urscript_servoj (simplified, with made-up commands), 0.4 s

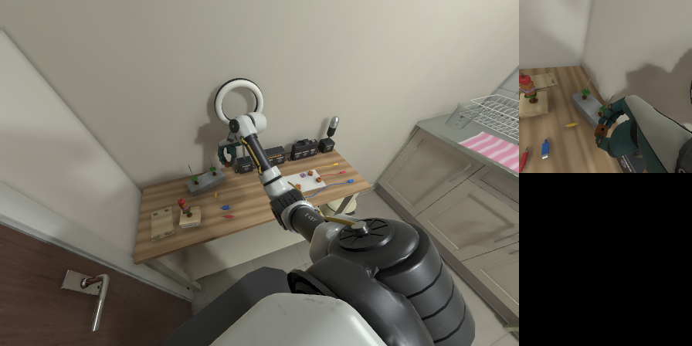R joints 36 17 87 40 -93 -10, 572 -253 177, -12 23 -97, 93 37 -3, 17, tips 15 31 124, 24 62 125, 6 63 125, -10 43 56, -22 42 51. Torso joints 455. Base. Head -36 47. Camera 57 -51 697, 55 -39 -74, -59 -81 0
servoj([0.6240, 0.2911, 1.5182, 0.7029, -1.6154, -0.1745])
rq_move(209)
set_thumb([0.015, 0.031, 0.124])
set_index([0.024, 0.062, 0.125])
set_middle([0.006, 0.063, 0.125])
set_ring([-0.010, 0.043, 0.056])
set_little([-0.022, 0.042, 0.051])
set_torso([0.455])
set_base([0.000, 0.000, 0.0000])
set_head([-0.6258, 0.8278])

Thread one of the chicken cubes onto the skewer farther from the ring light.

servoj([0.8119, 0.0621, 1.2987, 0.4762, -1.5755, -0.1917])
rq_move(248)
set_thumb([0.016, 0.047, 0.119])
set_index([0.023, 0.054, 0.122])
set_middle([0.006, 0.055, 0.122])
set_little([-0.021, 0.042, 0.051])
set_base([0.000, 0.000, -0.0003])
